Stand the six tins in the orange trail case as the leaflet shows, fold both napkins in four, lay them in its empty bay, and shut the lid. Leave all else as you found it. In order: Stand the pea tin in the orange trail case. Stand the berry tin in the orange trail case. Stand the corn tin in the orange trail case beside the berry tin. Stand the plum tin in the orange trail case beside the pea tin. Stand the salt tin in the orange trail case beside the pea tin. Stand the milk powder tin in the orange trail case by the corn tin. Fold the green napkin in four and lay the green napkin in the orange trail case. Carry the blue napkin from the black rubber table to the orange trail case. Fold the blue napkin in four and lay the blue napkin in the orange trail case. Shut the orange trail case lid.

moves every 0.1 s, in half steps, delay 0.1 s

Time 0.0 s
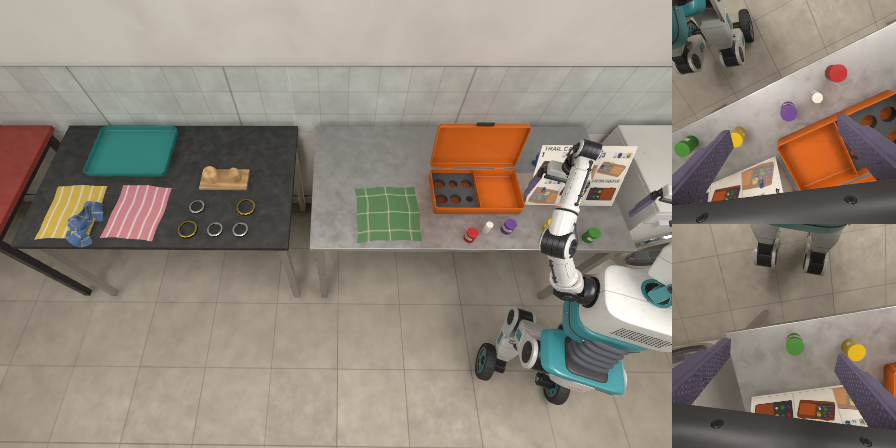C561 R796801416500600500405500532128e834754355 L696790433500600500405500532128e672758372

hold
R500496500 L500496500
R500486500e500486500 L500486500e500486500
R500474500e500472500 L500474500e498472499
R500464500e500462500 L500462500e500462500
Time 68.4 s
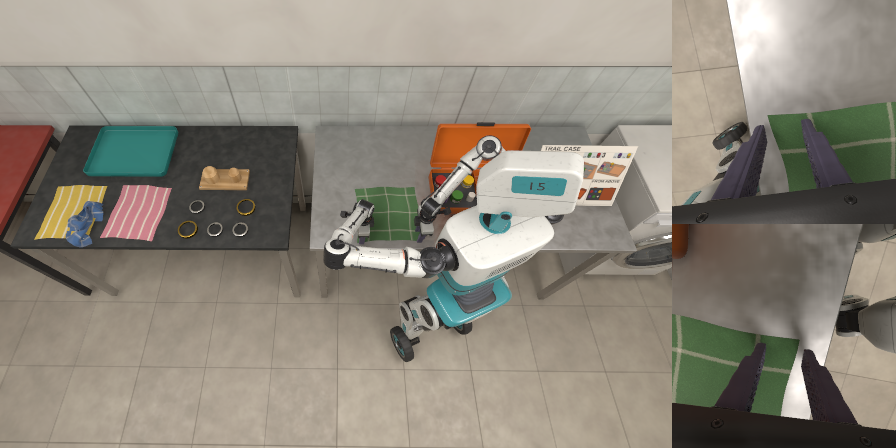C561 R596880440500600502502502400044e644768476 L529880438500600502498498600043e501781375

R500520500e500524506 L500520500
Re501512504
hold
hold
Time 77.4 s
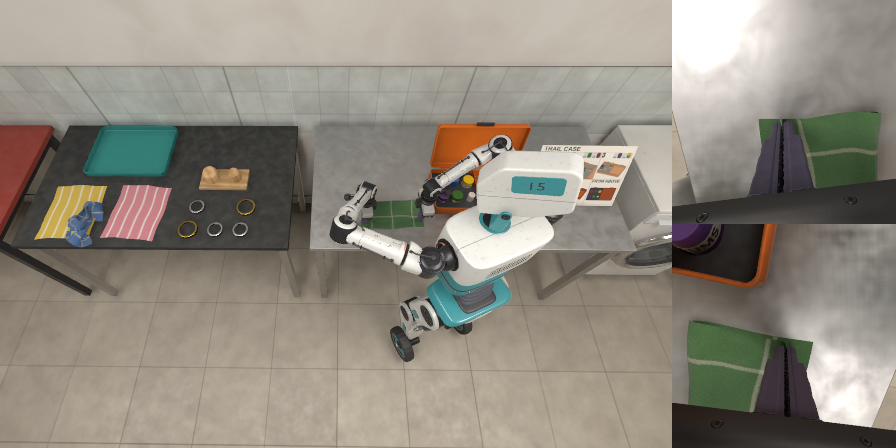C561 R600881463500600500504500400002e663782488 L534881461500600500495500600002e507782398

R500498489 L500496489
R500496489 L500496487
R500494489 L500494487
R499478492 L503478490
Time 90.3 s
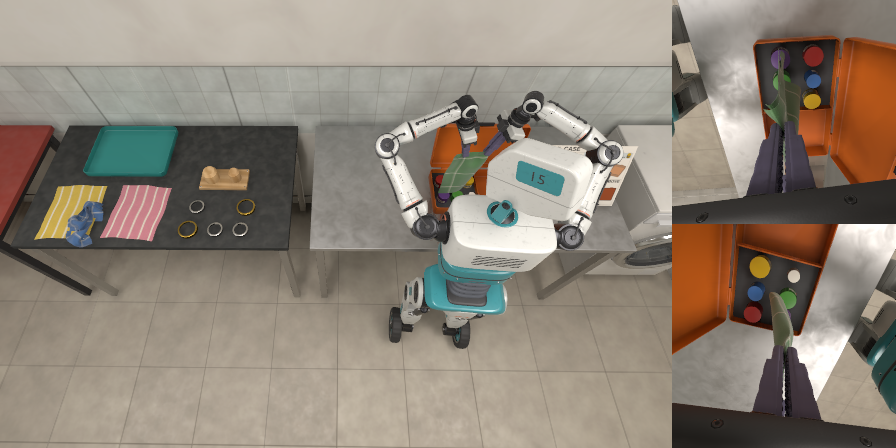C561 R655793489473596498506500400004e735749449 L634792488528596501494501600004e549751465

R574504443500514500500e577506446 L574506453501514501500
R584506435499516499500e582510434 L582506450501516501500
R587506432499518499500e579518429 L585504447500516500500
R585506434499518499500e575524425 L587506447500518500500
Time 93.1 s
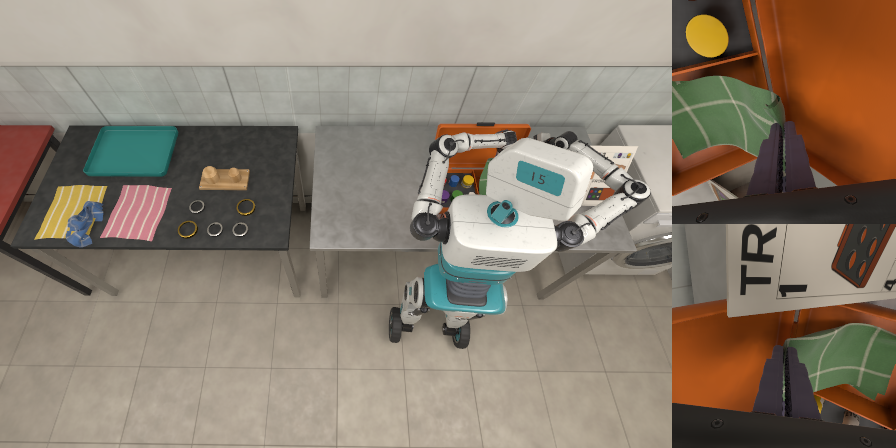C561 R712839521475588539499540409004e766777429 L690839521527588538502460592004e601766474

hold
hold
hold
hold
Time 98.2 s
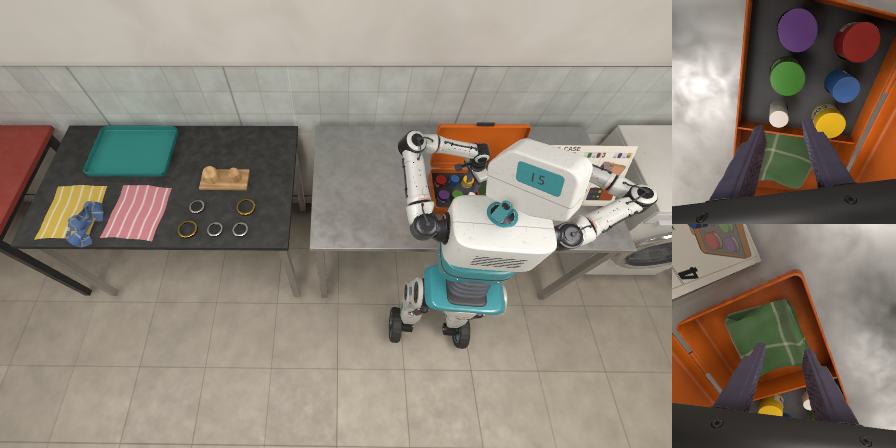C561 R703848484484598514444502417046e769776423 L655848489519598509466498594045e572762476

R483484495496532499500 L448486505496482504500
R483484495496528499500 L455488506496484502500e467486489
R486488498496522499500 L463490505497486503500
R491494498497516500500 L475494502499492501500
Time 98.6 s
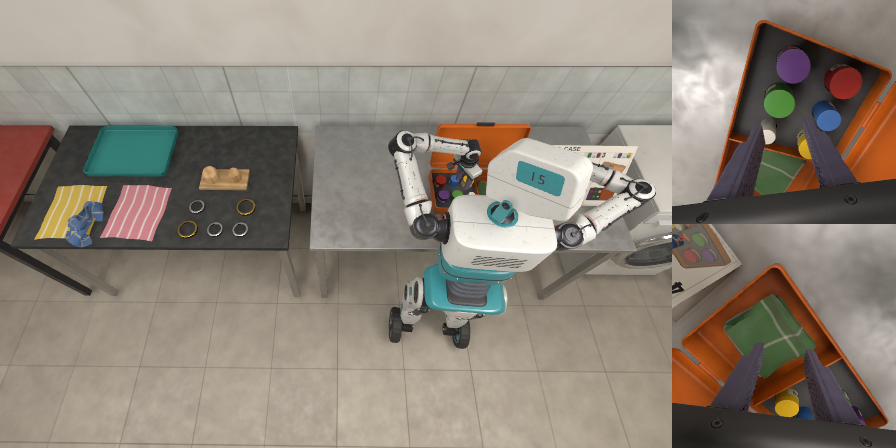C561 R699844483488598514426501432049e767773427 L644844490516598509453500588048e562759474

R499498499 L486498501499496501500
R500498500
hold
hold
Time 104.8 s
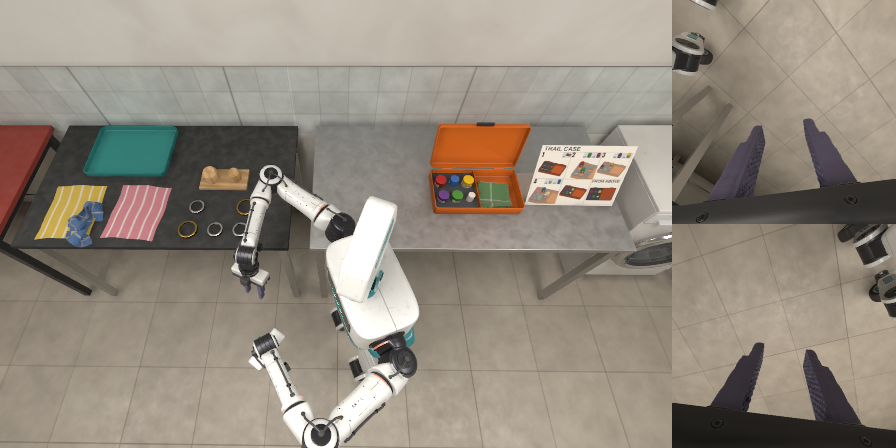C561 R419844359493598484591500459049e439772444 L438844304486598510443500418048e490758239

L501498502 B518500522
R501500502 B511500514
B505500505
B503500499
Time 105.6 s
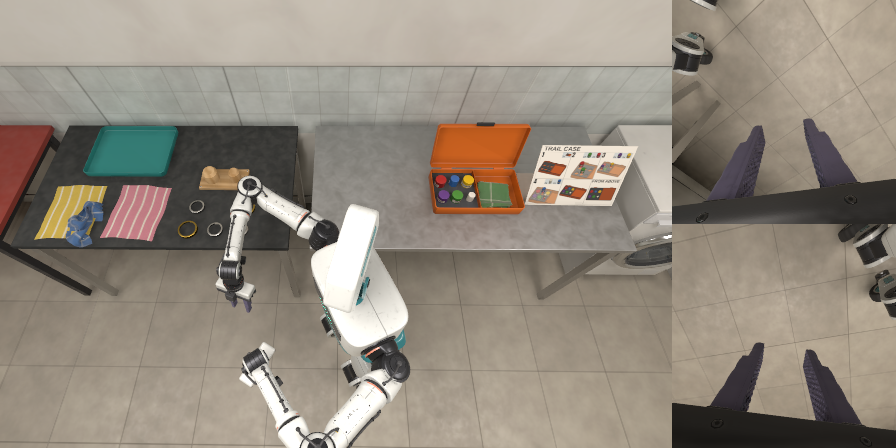C561 R409844348494598483594500465049e423772434 L431844295485598509449500414048e487758232

B526499484
B531500481
B536500479
B540499476
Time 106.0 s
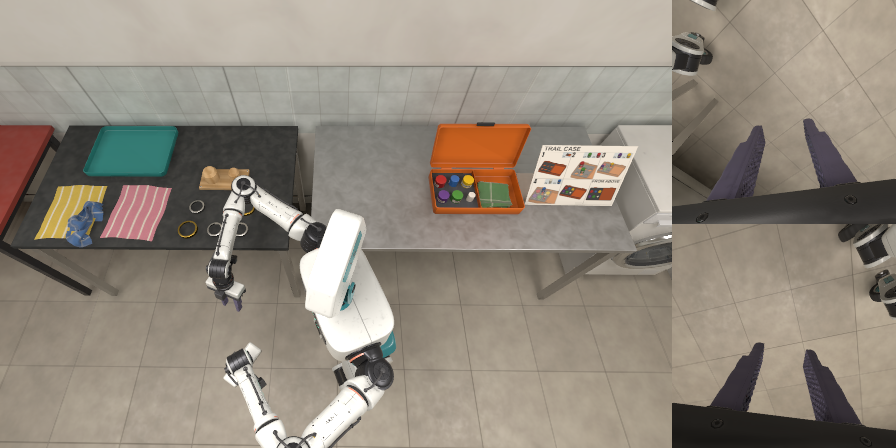C561 R399844350493598484592500460049e418772434 L419844295485598510445500417048e471758230

B543499473
B547499470
R501500502 L498500501 B551498468
B555498467
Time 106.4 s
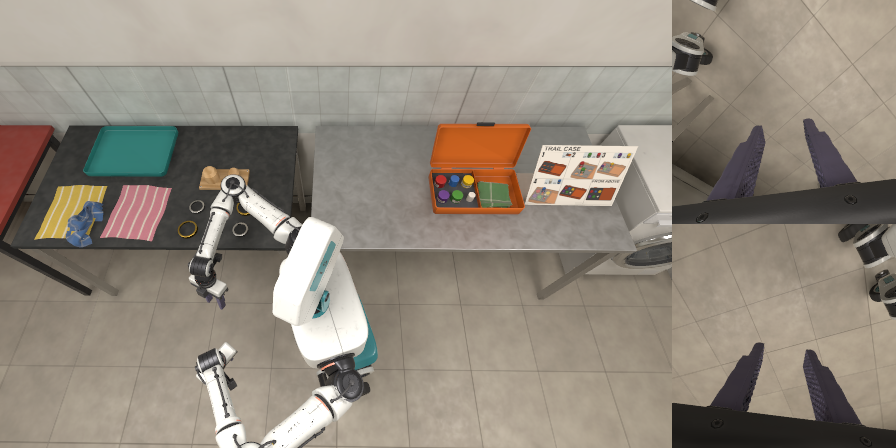C561 R383844353491598484588500453049e408772435 L397844297486598511438500422048e444758227

B558498465
B561498462
B563498460
B566498459
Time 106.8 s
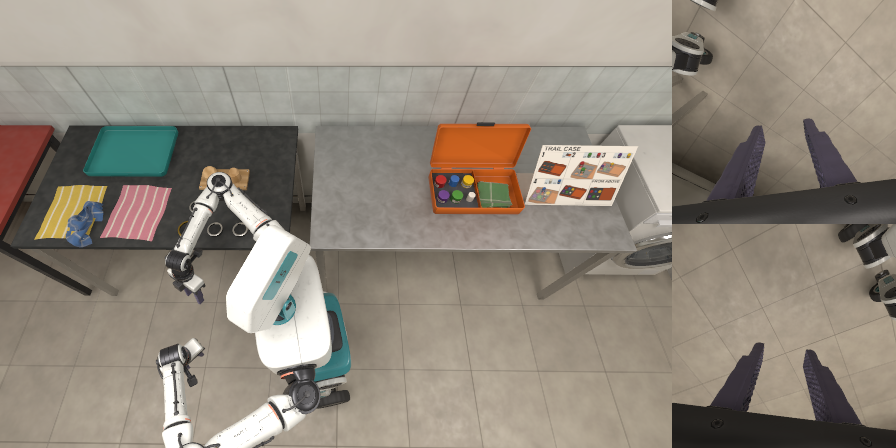C561 R361844359490598485583500444049e395772439 L369844302487598512430500429048e408758228

B568497458
B570497457
B571497456
B572497456
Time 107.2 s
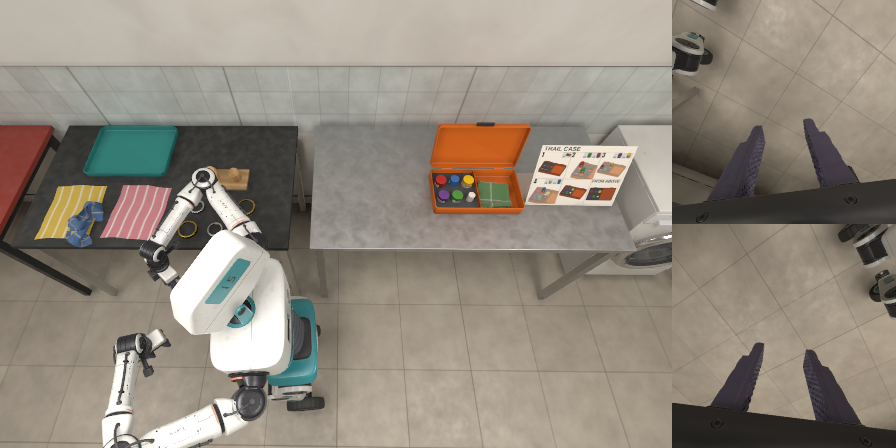C561 R336844369488598487575500433049e380772444 L337844312489598514421500438048e366758233

B573497455
B574497455
B574497454
B573497454
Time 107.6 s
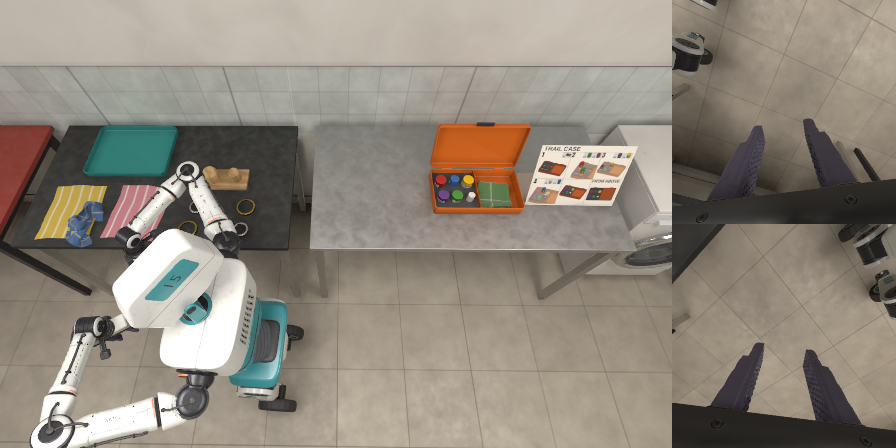C561 R308844386486598489563500423049e362772454 L300844329491598515413500451048e311758249

B573497455
B572497456
B571497456
B569497457
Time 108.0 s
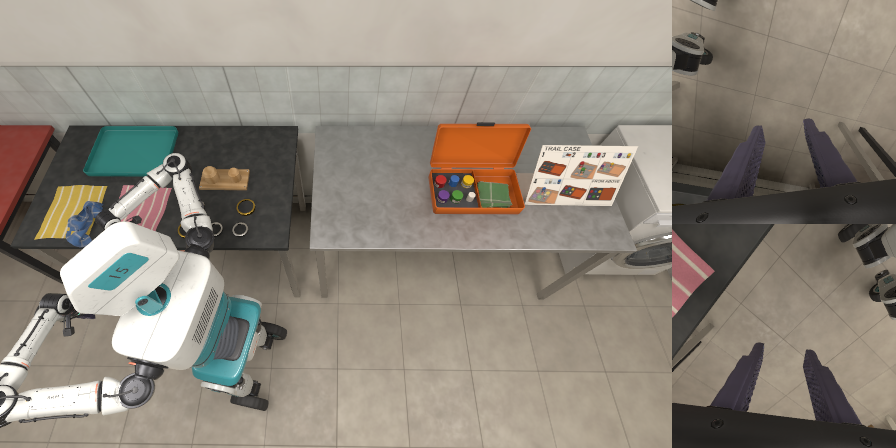C561 R288844402485598491554500416049e351772462 L273844346493598516407500462048e280758263

B567498458
B565498460
B563498461
B561498463
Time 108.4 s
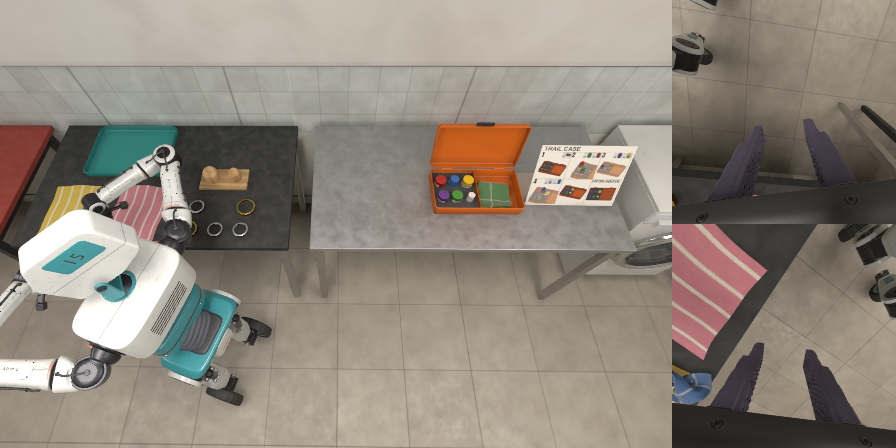C561 R270844422484598493542500409049e340772473 L248844368496598517403500475048e244758284

B557498465
B554498467
B550498469
R500500500 B547499471
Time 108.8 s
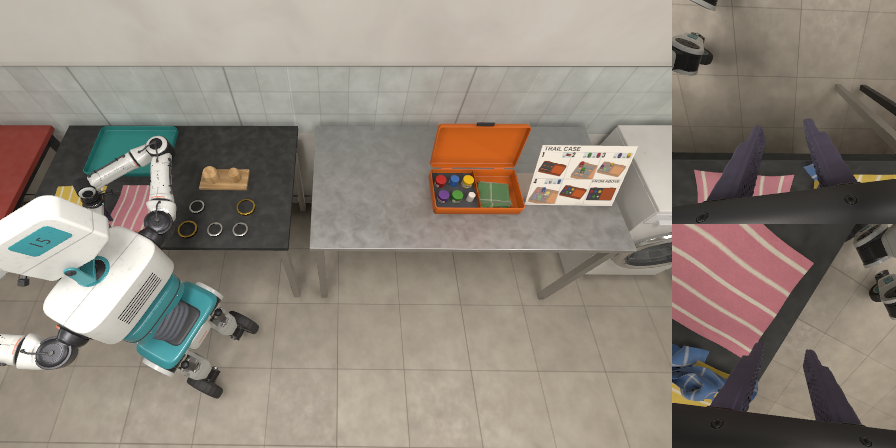C561 R256844440483598494532500405049e332772483 L228844389498598517401500485048e215758307

B543499474
B538499476
B534500479
B529500482
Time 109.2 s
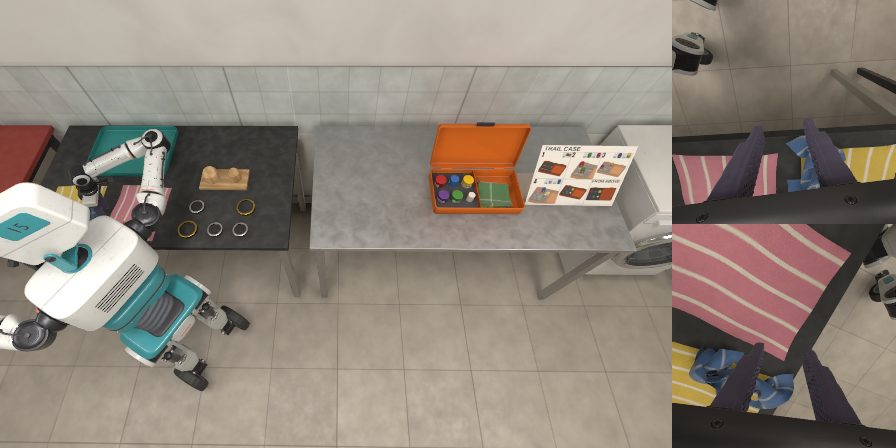C561 R247844455483598496524500403049e326772491 L215844407499598517400500494048e195758325

L501500498 B525500485
B520500487
B515500490
B510499494
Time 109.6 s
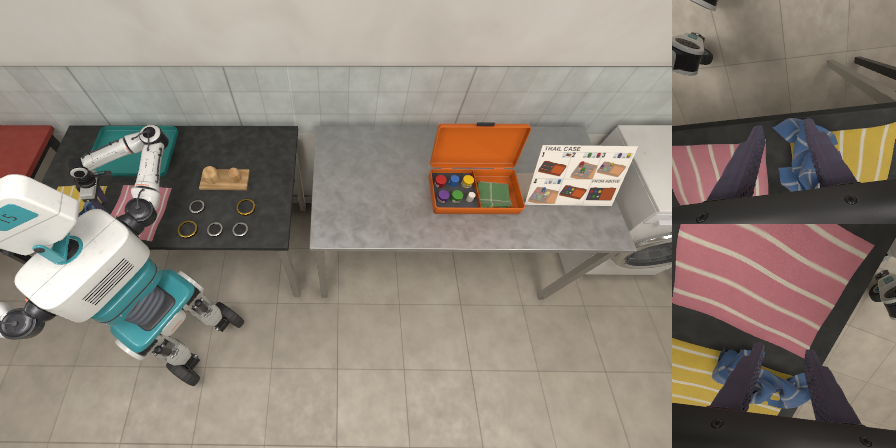C561 R242844464483598496519500402049e323772496 L208844417500598518400500499048e184758337

B506500497
hold
hold
hold
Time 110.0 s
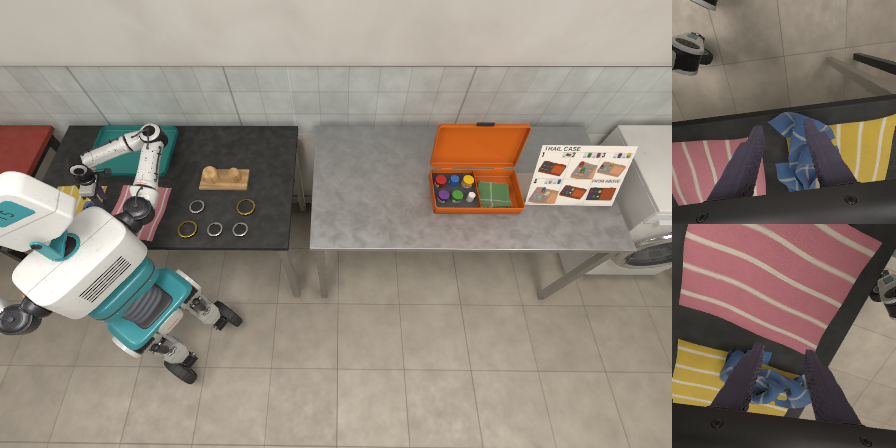C561 R241844466483598497518500402049e322772498 L206844420500598518400500500048e182758340

R500500500
hold
hold
hold
R487510501500502498500 L502510509502498500500
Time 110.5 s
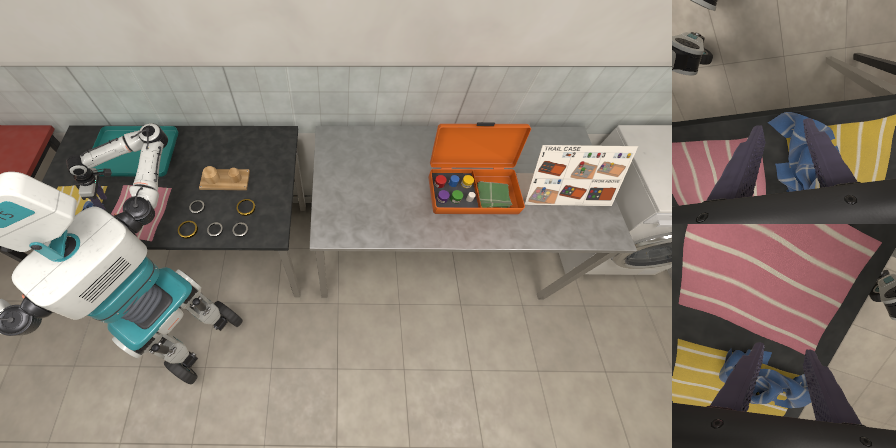C561 R241844466483598497518500402049e322772498 L207844420500598518400500500048e182758340

R472522504501506496500 L506522520504496501500
R455536509500510492500 L507536532506492499500
R442544512501514488500 L510542539508492500500
R434552512501516488500 L511546543510490502500
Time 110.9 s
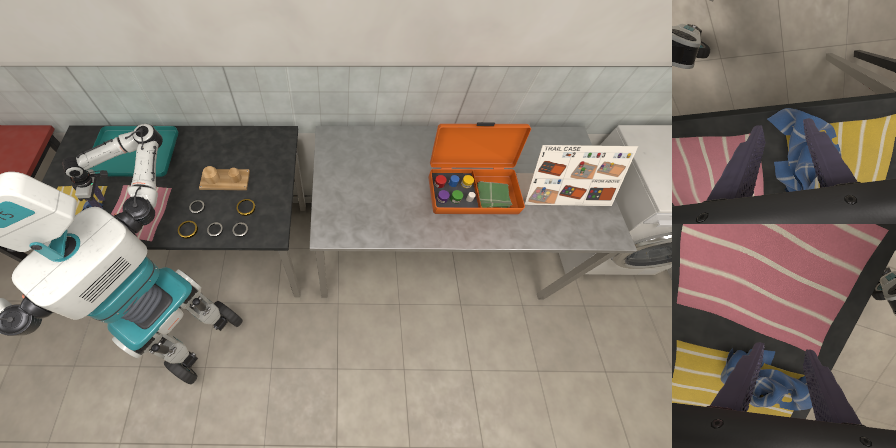C561 R236848467486599498514500401049e314773498 L208849424499598520400500496048e182761343

R430554511503516488497 L513550546510490502497
R434552510503516488500 L513548544510490500500e510522541
R441548510502514490500 L512542539510492500500
R453536508501510494500 L509532533508494500500
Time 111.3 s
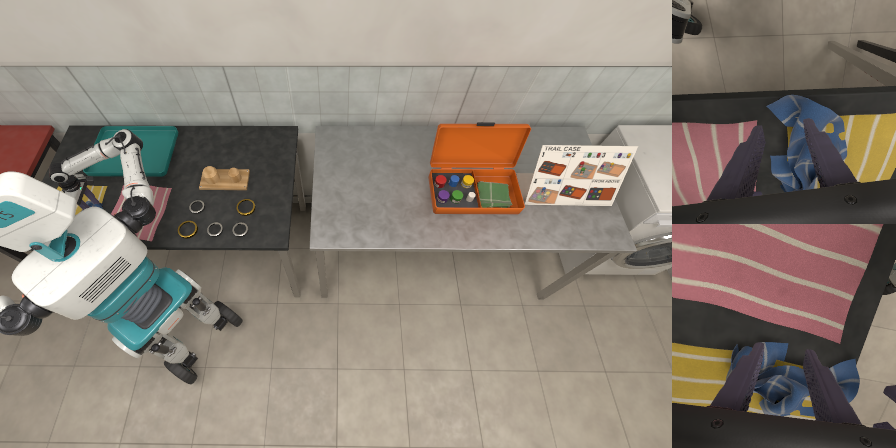C561 R221860470496600499502499400049e293777493 L210859433497596526401500489048e183766352

R468524505501508496500 L505524524506494501500
R483510502 L502512511
L502502502
hold
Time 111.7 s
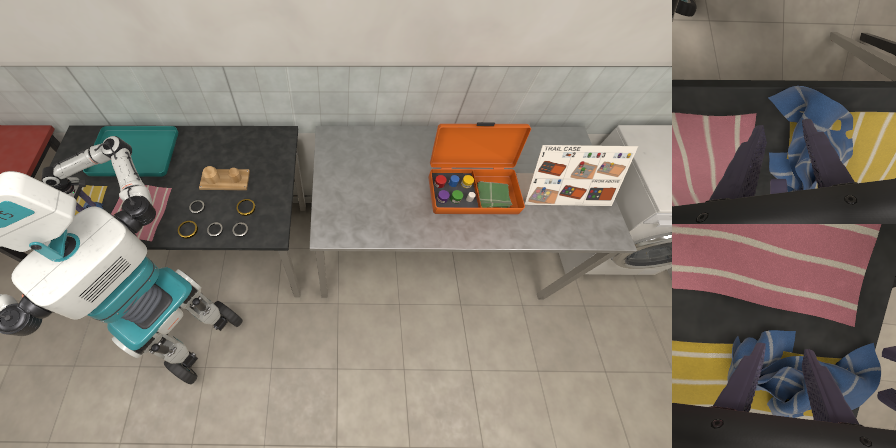C561 R214866471501600500496500400046e284780489 L212865439495595530401500485045e185769357

R500500502
hold
hold
L500500500
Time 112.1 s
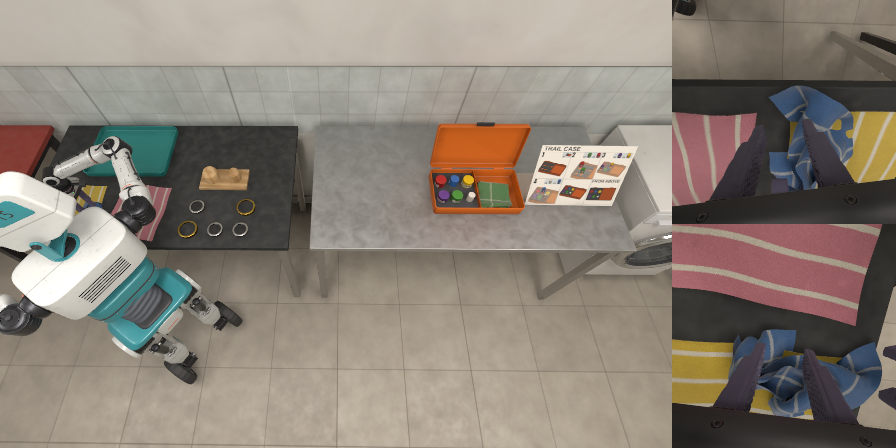C561 R213865471500600500496500400046e284780489 L212864439495595531401500485045e185769357

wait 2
R500516500e495496497 L500516500
R502532500502500500500e493504496 L500532502
R502546500504500499500e493518496 L500548502500500502500
R502556500 L500556502499500504500
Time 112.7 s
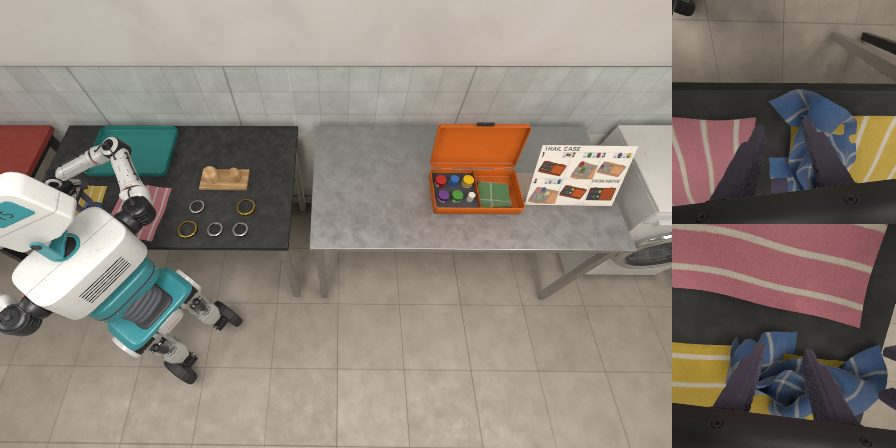C561 R214870471500600501496501400046e283780489 L212869439495595530401499485045e185771358

R502552500502500500500 L502552502
R502542500 L502540500
R500534498 L500532498e503512507
R500528500 L500528500
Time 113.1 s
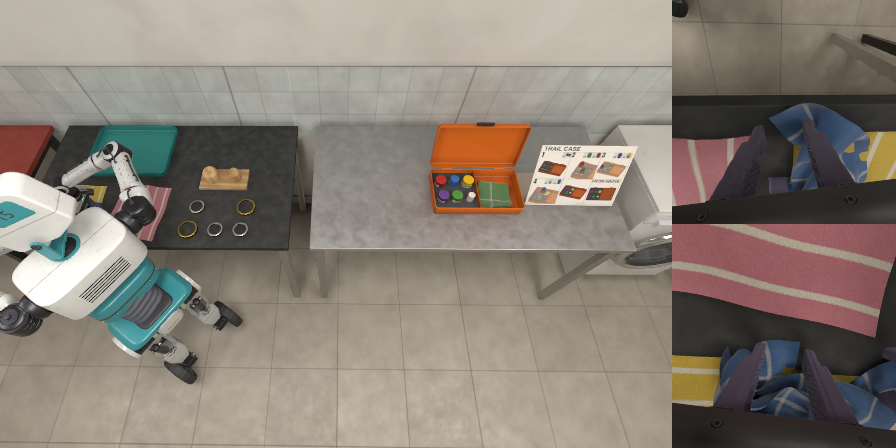C561 R214881471500600502496502400046e282786488 L212880439494595530401498485045e186778361

R502518500 L498516502
L500506500
hold
hold
R500504500498500500494 L500504500500500500495
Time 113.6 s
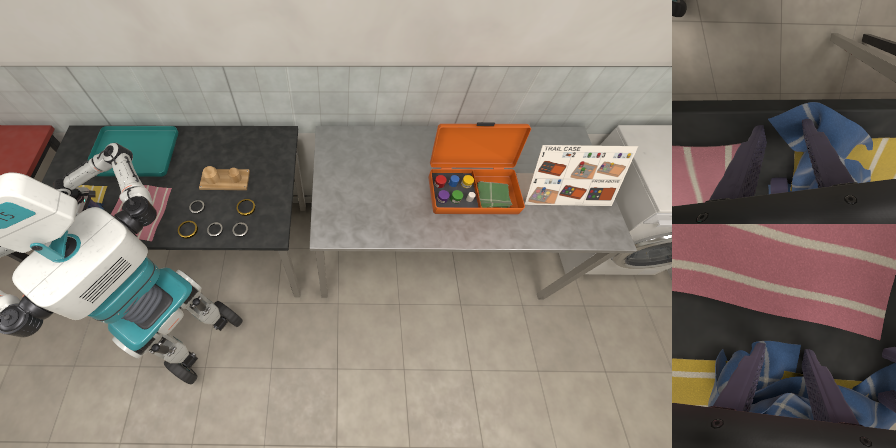C561 R214883471500600503496503400046e281788488 L212882439493595530401498485045e186779362

R500504500500500500489 L500504500502500500489
hold
R502504500500500502483 L500502500500500500493
R502504502 L502502500500500500500
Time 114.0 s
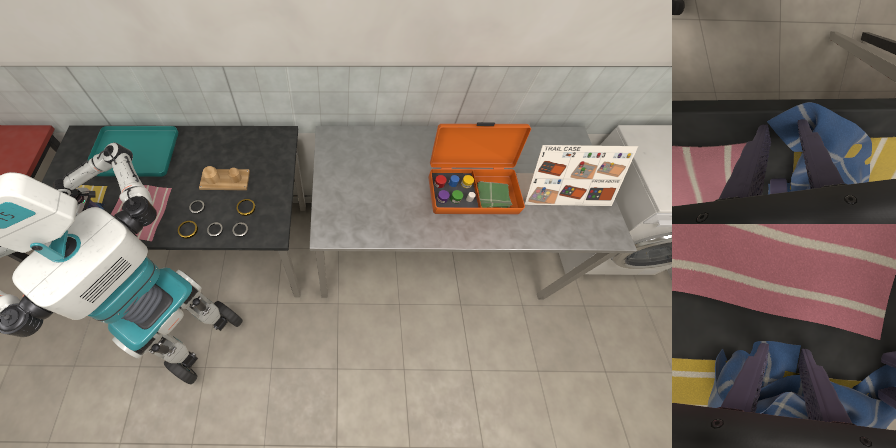C561 R214883471499600503496503400030e281788488 L211882439493595531401497485029e186779362

R502502502500500500490 L504502501502500500492
R502502500500500500490
R500504498500500502497 L502502500500500498495
L502502500500500500500
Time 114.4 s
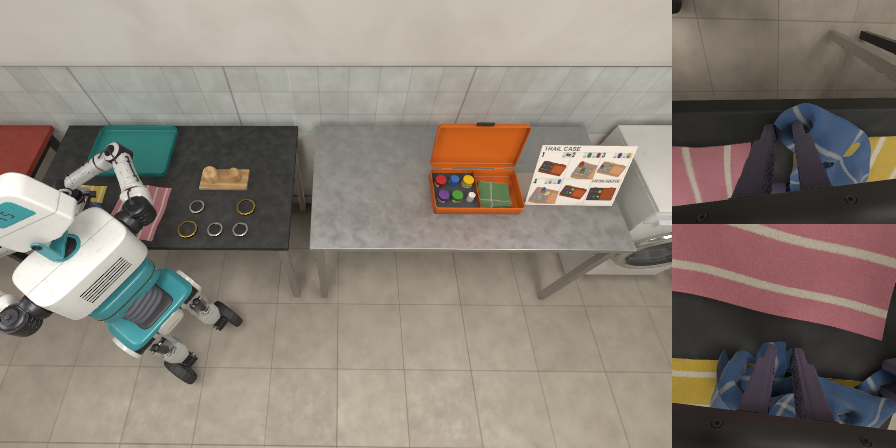C561 R214883471498600504496504400017e282788488 L212882439492594532401496485016e186779362

R500502498500500500492 L502504500502500500494
L502502498502502500500
R500504498502500502497 L504502499502502500496
hold
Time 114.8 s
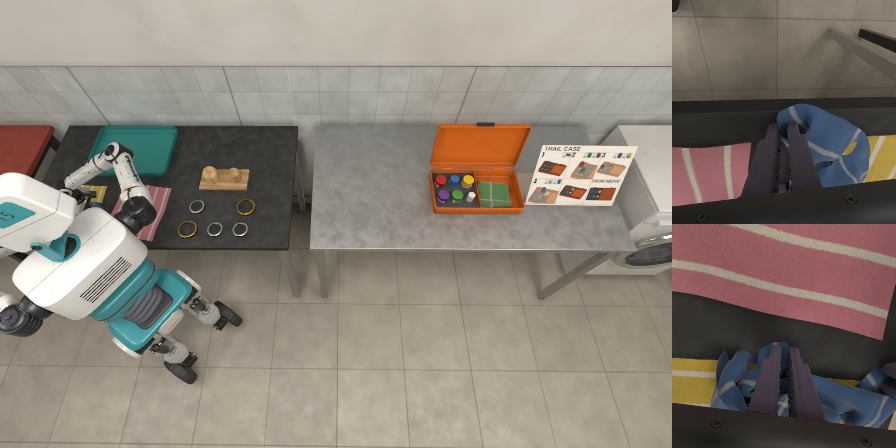C561 R214883471497600504496504400004e282787488 L212882439491594533401496485004e186779361

R502504500502500500500 L502504500500500502495
R502504500502500500500 L500504500500500502500
L500504500500500502500
R500504500502500500500
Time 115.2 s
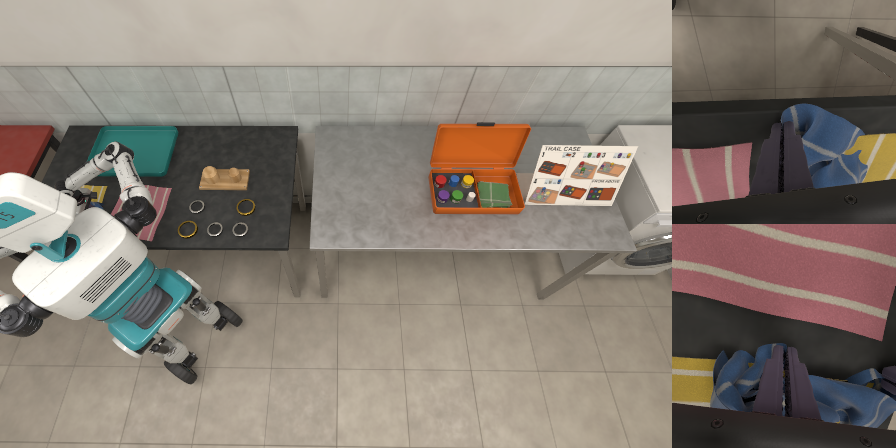C561 R214883471496600506495506400004e283787489 L212882439490594534401494485002e186779362

L500504500502500500500
R502504500500498502500
hold
hold
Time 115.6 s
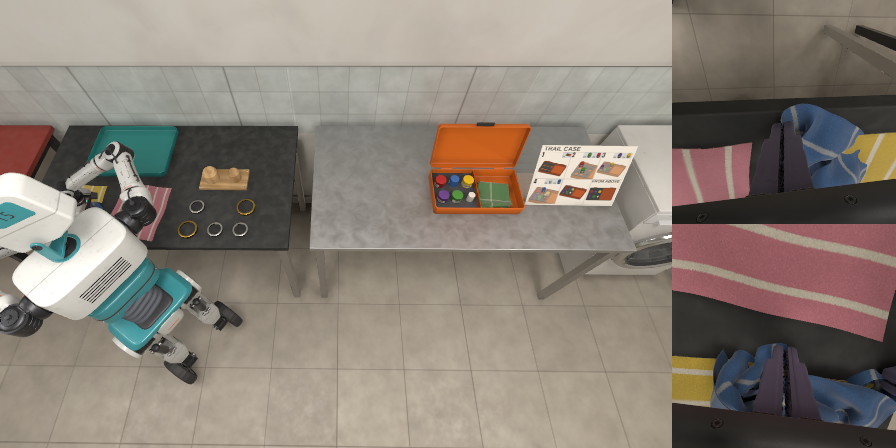C561 R214883471495600506496506400004e283787489 L212882439489593534401494485002e186779362

R502500500 L500500500502500500500
R502486500 L500486500
R500468500 L500468500
R498458500500500502495e505472503 L500460500e497486493
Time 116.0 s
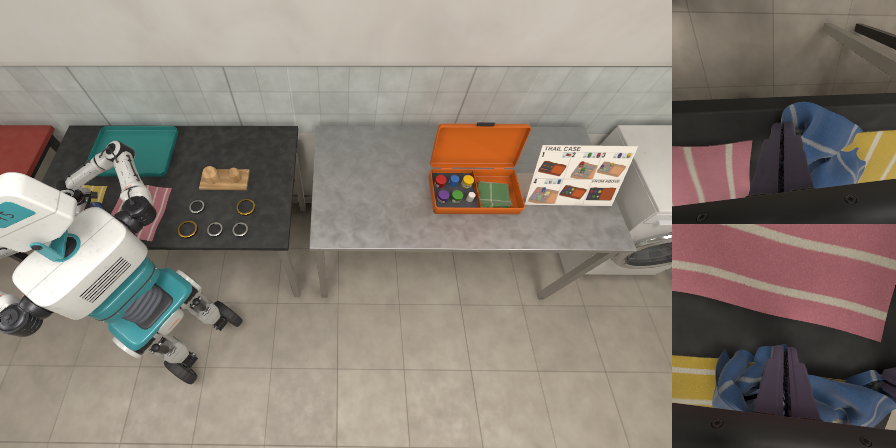C561 R214881471495600506496506400003e284786489 L212880439489593535401494485002e186778361

R500464500 L500464500e499474494
R500480500 L500480498
R500494500 L500492500
hold
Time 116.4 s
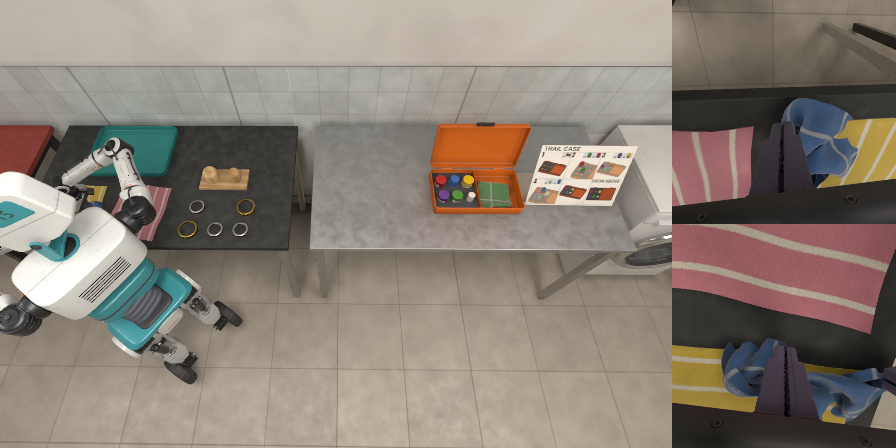C561 R214874471494600506496506400002e285782490 L212874439489593535401494485002e185773360

hold
R500500500
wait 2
R503482497500494498500 L499484496498504500500
R506462493500488498500 L496464489494510499500
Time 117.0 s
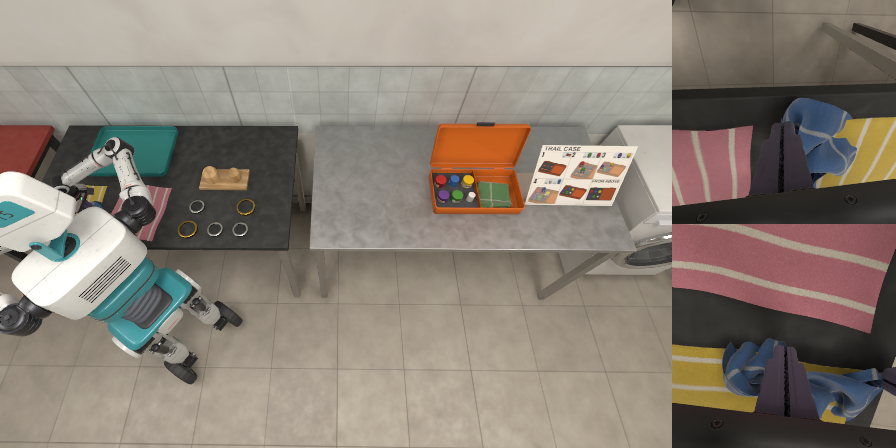C561 R214874471494600506497506400002e285782490 L212873439489593535401494486002e185773360

R506440491500480498500 L494440480492516500500
R509426488498474498500 L493422476489520502500
R510414484498472498500e514458501 L492410472487522501500
R512410484499470496500e513454499 L490408469485524501500e502450462
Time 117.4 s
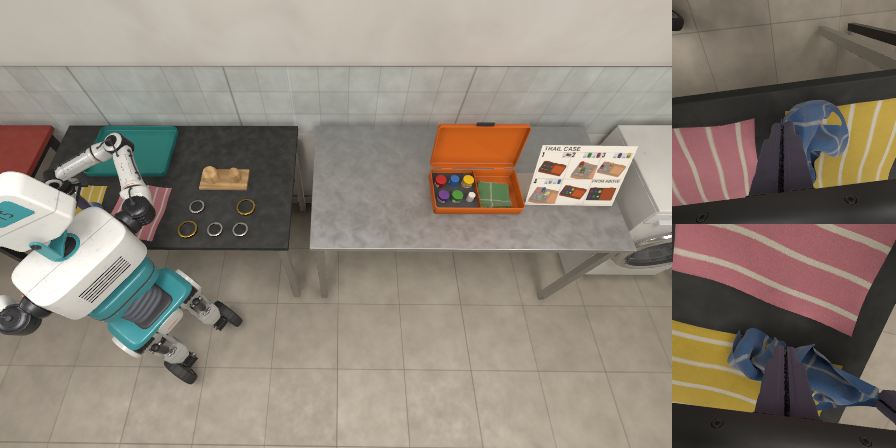C561 R216860468494600505513506401002e287777491 L210858435492595530400493499002e184765354

R514408483499468496500e513458497 L489406467486524499500e502454462
R512408480499468496500e511462496 L487406466486524499500
R513410478499468496500e510462494 L486408462485524501500
R515410477499468496500e508460492 L485412458485524501500
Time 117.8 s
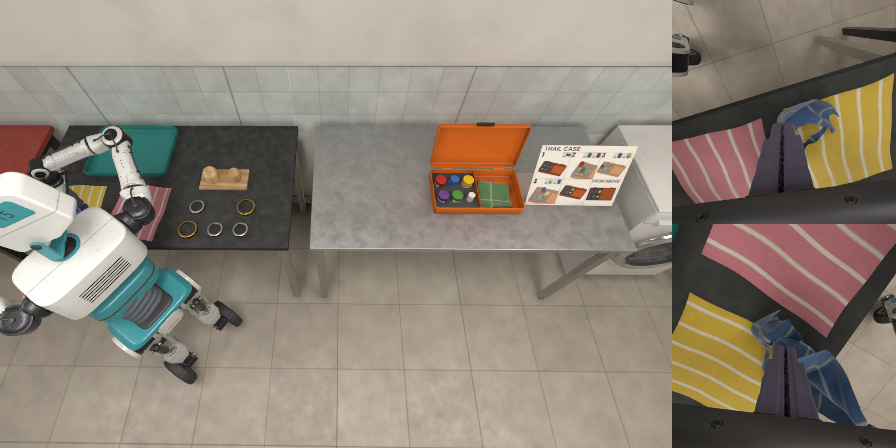C561 R218839464496600503536505407002e291767490 L208838427497598522402493517002e184755345

R518410475498470498500 L481412455487522501500
R518410473498470498500 L480412453487520501500
R520412472499470496500 L480414451487520501500
R521412470499470496500 L479416448487520501500e509474467
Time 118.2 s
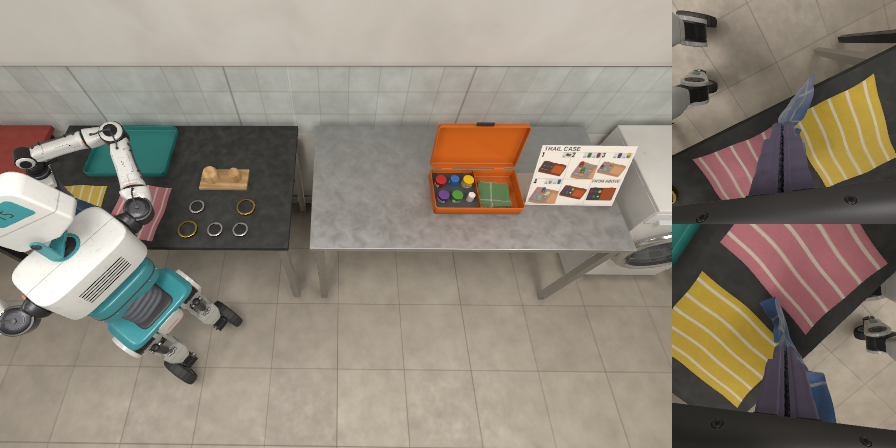C561 R222819459497600501557503418002e293759489 L204818417499599513406495534002e185749336

R521414470499472496500 L477418446487520501500e511474470
R521416468499472496500 L477418446488522499500e510478472
R521422470498472498500 L477424448488520499500e509480477
R518428473500476498500 L478430452489518502500e510482482
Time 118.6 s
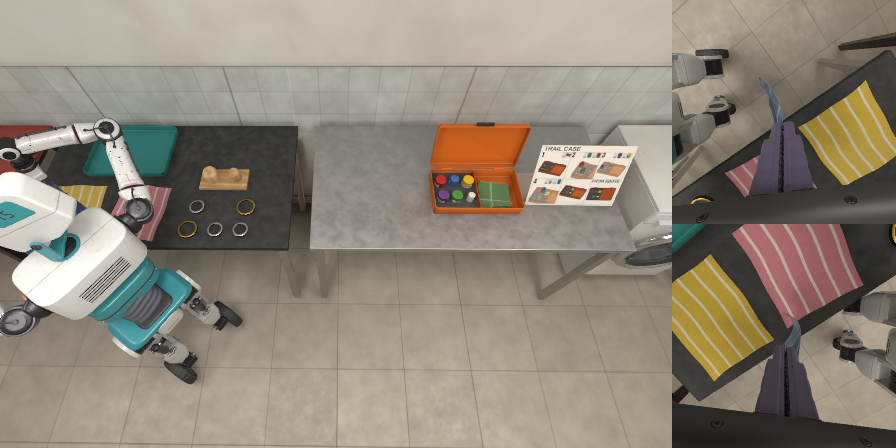C561 R227800452499600500574501433002e293752485 L199800405501600505413498549002e187744329

R515444479500482498500 L483446464491514502500e508484490
R512462484498486498500e503474484 L489464477494508501500
R506482493e506480489 L494482489
R500494500500498500500
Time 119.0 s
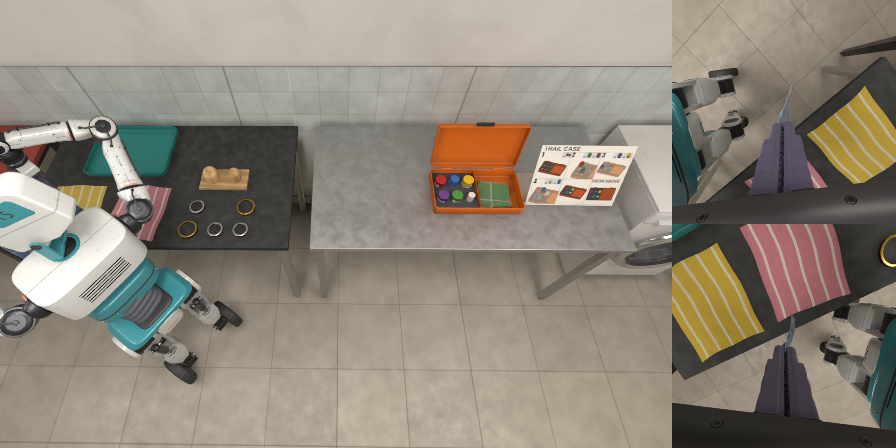C561 R230789448500600500582500443002e293745482 L196789398500600500418500557002e188741326

hold
hold
L500502502500502500500
hold
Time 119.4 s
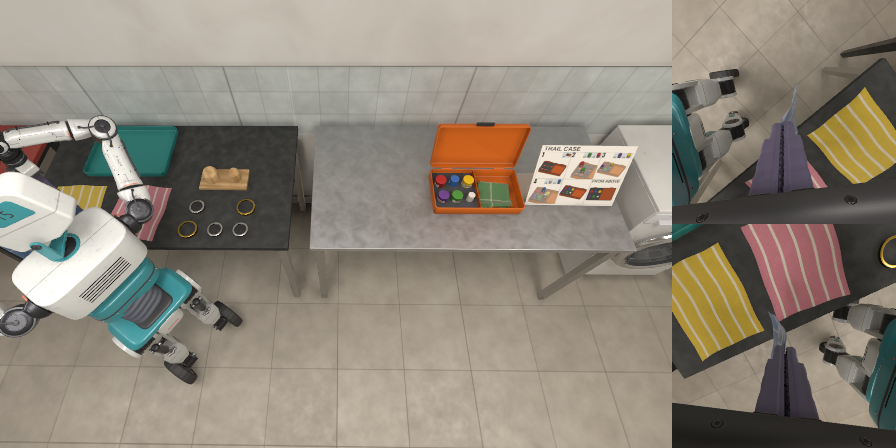C561 R230789448500600500582500443002e293744481 L196789398500600500418500557002e189741326

L500500500
hold
hold
hold
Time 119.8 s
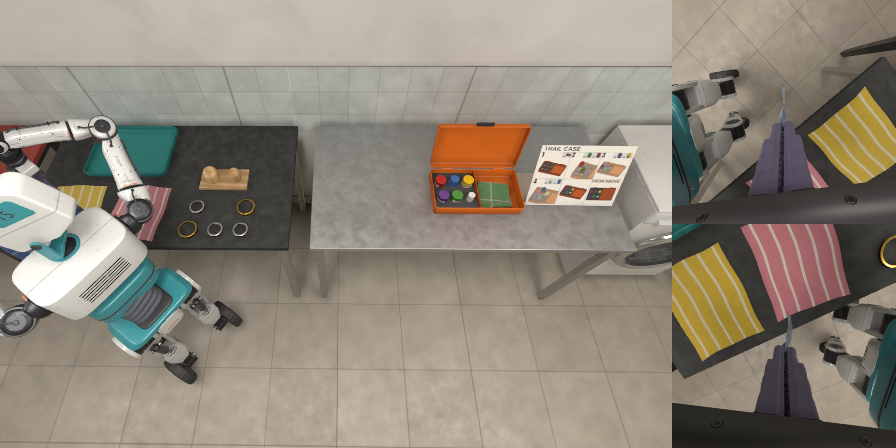C561 R230789448500600500582500443002e293744481 L196789398500600500418500557002e189741326

hold
hold
hold
hold
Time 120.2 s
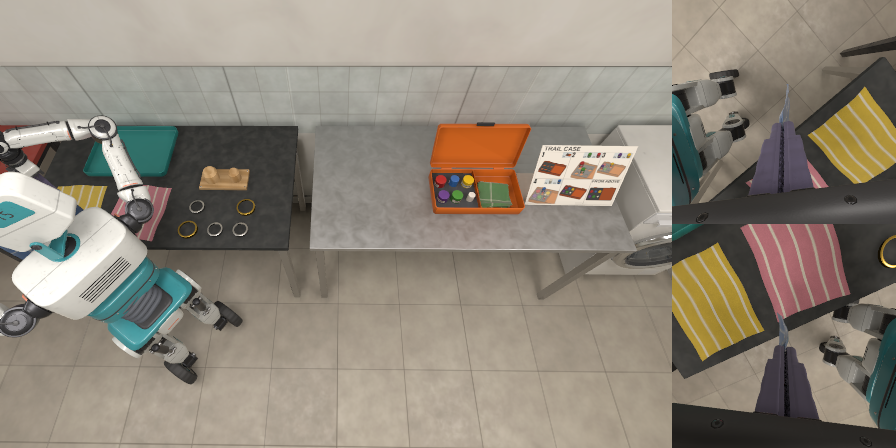C561 R230789448500600500582500443002e293744481 L196789398500600500418500557002e189741326

hold
hold
hold
hold
